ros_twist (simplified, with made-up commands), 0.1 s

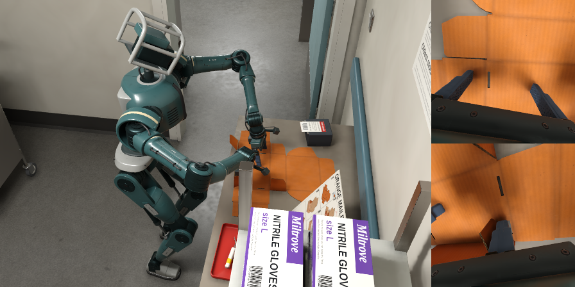R 437 -99 27, -2 20 -98, 8 -98 -20, 0. L 482 96 16, 19 -2 -98, -9 -100 0, 110. Base. Camera 606 -1357 1410, -17 72 -67, 98 20 -3

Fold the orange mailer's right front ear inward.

right_twist: {linear: {x: -0.069, y: 0.077, z: -0.021}, angular: {x: 0.00, y: 0.00, z: 0.00}}
right_gripper: {position: 0.000}
left_twist: {linear: {x: 0.000, y: 0.000, z: 0.000}, angular: {x: 0.00, y: 0.00, z: 0.00}}
left_gripper: {position: 0.110}
cmd_vel: {linear: {x: 0.000, y: 0.000}, angular: {z: 0.00}}
